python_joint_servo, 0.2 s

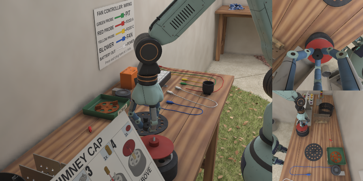R joints -30 10 117 -6 45 -164, 346 201 153, 1 0 -100, -95 -30 -1, 24, tips 0 -20 146, 17 10 145, -18 11 146. Torso joints 277. Base. Camera 12 854 618, 45 -79 -42, -88 -48 -4
arm.servo_j([-0.523, 0.178, 2.049, -0.099, 0.787, -2.861])
arm.gripper.move(0.024)
arm.move_thumb(0.000, -0.020, 0.146)
arm.move_index(0.017, 0.010, 0.145)
arm.move_middle(-0.018, 0.011, 0.146)
torso.move(0.277)
base.move(0.000, 0.000, 0.000)

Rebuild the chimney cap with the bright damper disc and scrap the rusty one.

arm.servo_j([-0.590, 0.141, 2.090, -0.101, 0.795, -2.871])
arm.gripper.move(0.010)
arm.move_thumb(0.000, 0.003, 0.134)
arm.move_index(-0.009, -0.005, 0.128)
arm.move_middle(0.010, -0.006, 0.127)
